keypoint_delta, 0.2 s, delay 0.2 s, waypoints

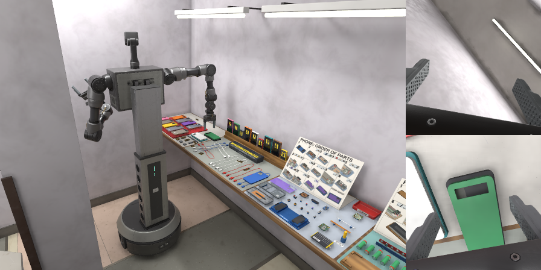R 80 871 2185, 0 100 0, 83 0 55, 91. L -896 420 1874, -49 -83 -26, 87 -50 -3, 110. Base. Camera 1790, 1 40 92, 100 -2 0

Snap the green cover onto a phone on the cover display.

R518535470500500501500500501 L500501499500499501500497502 B501500500
